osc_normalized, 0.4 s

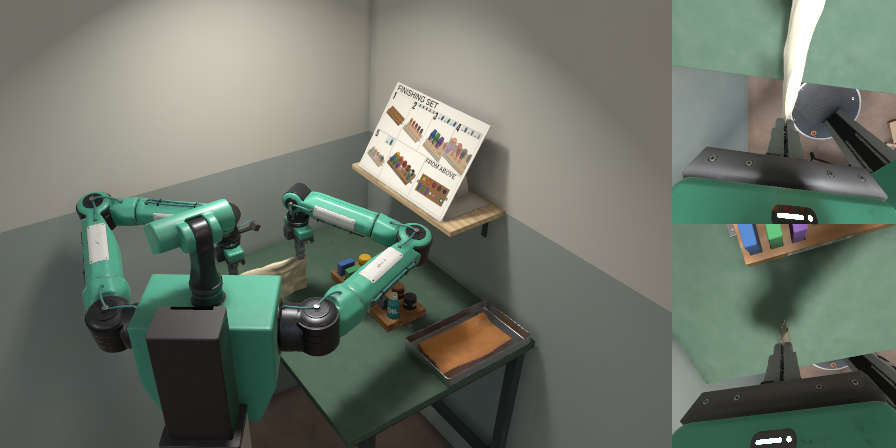R 534 -168 186, 0 0 -100, -86 -51 0, 3. L 419 22 186, 1 0 -100, -86 -51 -1, 3. Base. Camera -1059 -337 1321, 84 3 -54, 3 -100 -1

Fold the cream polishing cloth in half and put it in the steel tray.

[-0.046, -0.008, 0.003, 0.000, 0.000, 0.000, 0.92, -0.046, -0.006, -0.003, 0.000, 0.000, 0.000, 0.90, 0.000, 0.000, 0.000]
